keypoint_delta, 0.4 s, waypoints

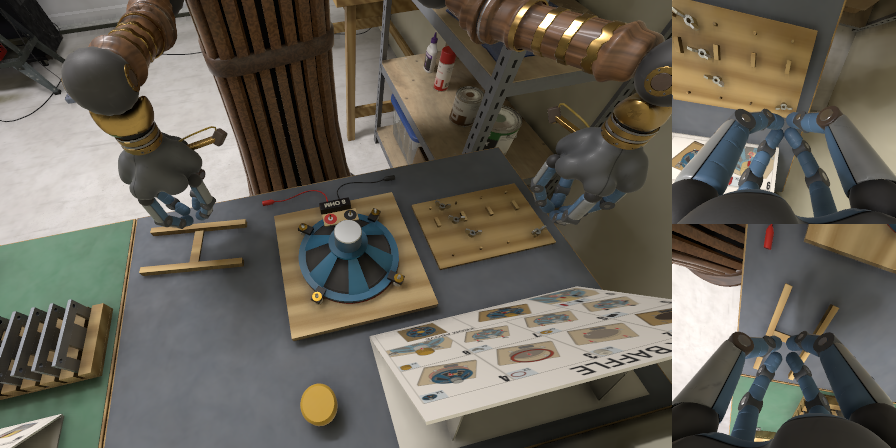R -313 518 387, 0 100 0, -30 0 -95, 17, tips 0 -18 179, 18 0 179, 0 18 178, -18 0 179. L 407 523 375, 0 100 1, 37 -1 93, 13, tips 0 18 177, 14 0 176, 0 -14 176, -14 0 175. Base. Camera 621, -3 83 56, 100 4 0

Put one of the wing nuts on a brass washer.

R500500500t500500500i500500500m500500500r500500500 L498572501504500506497500491t500502502i507499503m500493503r493499504 B500500500
